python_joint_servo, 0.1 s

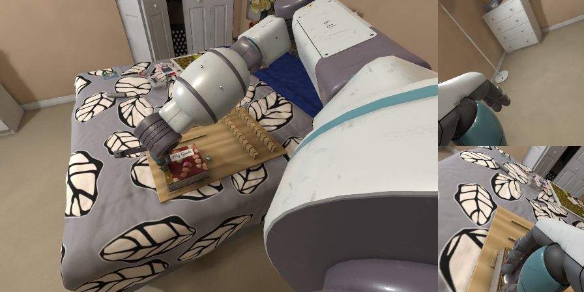R joints -39 114 45 132 42 -81 122, 589 -359 771, 0 1 -100, 71 -71 -1, 12, tips 22 40 153, 33 74 154, 8 71 154. L joints 91 44 -23 104 49 -104 27, 788 338 1074, 0 0 -100, -100 0 0, 119, tips 22 14 152, 30 -130 154, 6 -130 154. Torso joints 346. Base. Head -60 45. Camera 201 -70 1298, 35 -61 -71, -87 -50 0
right.servo_j([-0.677, 1.982, 0.786, 2.301, 0.726, -1.407, 2.123])
right.gripper.move(0.012)
right.move_thumb(0.022, 0.040, 0.153)
right.move_index(0.033, 0.074, 0.154)
right.move_middle(0.008, 0.071, 0.154)
left.servo_j([1.587, 0.769, -0.403, 1.823, 0.862, -1.814, 0.477])
left.gripper.move(0.119)
left.move_thumb(0.022, 0.014, 0.152)
left.move_index(0.030, -0.130, 0.154)
left.move_middle(0.006, -0.130, 0.154)
torso.move(0.346)
base.move(0.000, 0.000, 0.000)
head.move(-1.048, 0.784)

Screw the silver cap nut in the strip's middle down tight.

right.servo_j([-0.774, 2.125, 0.912, 2.194, 1.026, -1.665, 2.571])
right.gripper.move(0.000)
right.move_thumb(0.024, 0.052, 0.149)
right.move_index(0.032, 0.068, 0.152)
right.move_middle(0.009, 0.067, 0.153)
left.servo_j([1.585, 0.769, -0.403, 1.824, 0.862, -1.812, 0.478])
torso.move(0.347)
head.move(-1.046, 0.785)
